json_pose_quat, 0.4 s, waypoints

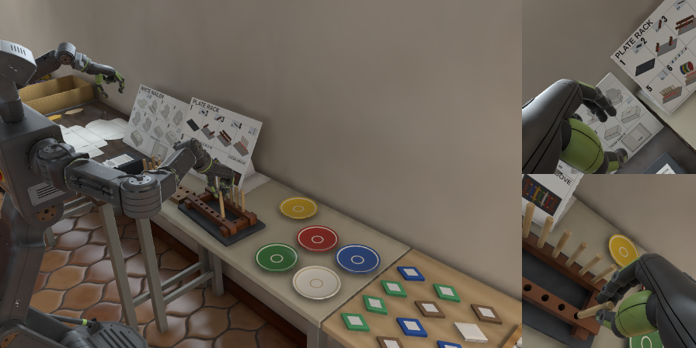R 466 -371 163, 0 1 -100, 100 -7 0, 5, tips 15 35 125, 23 54 125, 7 55 125, -10 42 60, -22 40 55. L 480 289 347, 17 -5 -98, -95 25 -18, 44, tips 15 -17 124, 24 -76 126, 6 -76 125, -10 -40 66, -22 -39 59. Base. Camera -357 -1463 998, 59 64 -49, 72 -69 -3
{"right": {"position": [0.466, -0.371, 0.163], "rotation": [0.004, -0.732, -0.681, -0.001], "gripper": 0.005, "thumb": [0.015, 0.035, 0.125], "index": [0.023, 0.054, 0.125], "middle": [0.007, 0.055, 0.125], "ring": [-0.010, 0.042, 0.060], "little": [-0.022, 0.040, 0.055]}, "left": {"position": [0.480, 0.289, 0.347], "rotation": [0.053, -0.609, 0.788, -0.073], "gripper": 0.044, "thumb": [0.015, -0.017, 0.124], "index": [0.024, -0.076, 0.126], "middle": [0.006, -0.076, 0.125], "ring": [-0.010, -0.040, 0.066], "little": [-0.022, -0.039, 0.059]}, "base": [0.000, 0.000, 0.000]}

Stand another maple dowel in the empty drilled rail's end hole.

{"right": {"position": [0.468, -0.373, 0.148], "gripper": 0.000, "thumb": [0.014, 0.040, 0.124], "index": [0.024, 0.053, 0.125], "middle": [0.006, 0.052, 0.124], "ring": [-0.010, 0.041, 0.060]}, "left": {"thumb": [0.015, -0.018, 0.124], "index": [0.024, -0.076, 0.125], "little": [-0.021, -0.039, 0.060]}}
